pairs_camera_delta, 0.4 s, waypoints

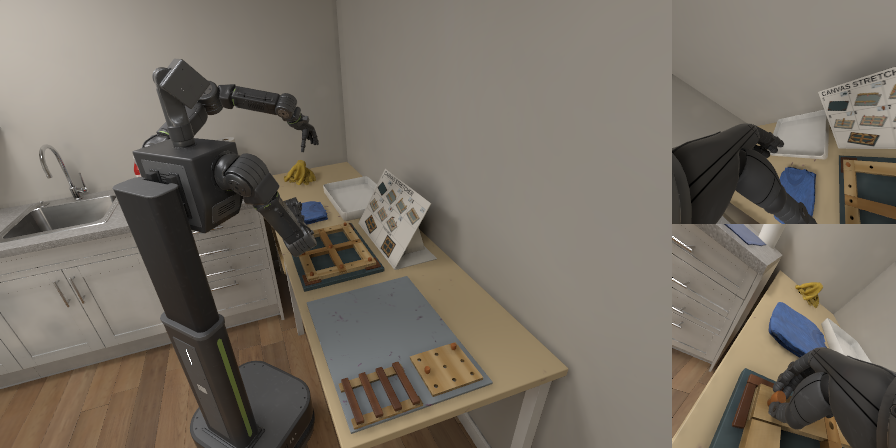R -187 35 1630, 5 87 49, 2 -49 87, 10, tips 13 27 104, 20 49 105, 5 50 105, -8 36 48, -18 35 44. L -107 -316 1432, 8 87 48, -50 45 -74, 81, tips 13 10 103, 18 -89 104, 3 -90 105, -11 -90 102, -24 -88 86. Base. Camera 1682, -8 -87 -48

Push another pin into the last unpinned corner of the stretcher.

R: position x=+0 y=+1 z=+0 rotation rx=+0.0 ry=+0.1 rz=-0.2 grip=-2 thumb thumb_x=+0 thumb_y=+1 thumb_z=+0 index index_x=+0 index_y=-1 index_z=+0 middle middle_x=+0 middle_y=-3 middle_z=-1 ring ring_x=+0 ring_y=-1 ring_z=+3 little little_x=+1 little_y=-1 little_z=+3 | L: position x=+1 y=+0 z=-1 | base forward=+0 left=+0 turn_left=+0.0
